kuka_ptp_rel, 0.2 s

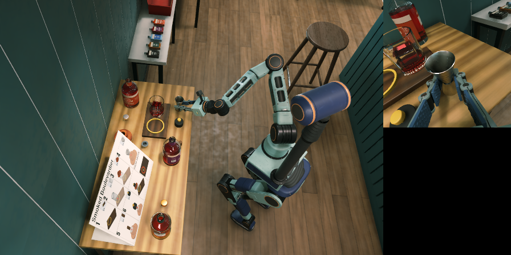R joints 45 62 84 134 43 -64 101, 579 170 890, 83 18 -53, 22 -98 1, 26. Torso joints 225. Base. Camera -99 1011 2330, 31 -45 -84, -75 -65 7

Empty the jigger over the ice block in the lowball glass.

GRIP(0.2)
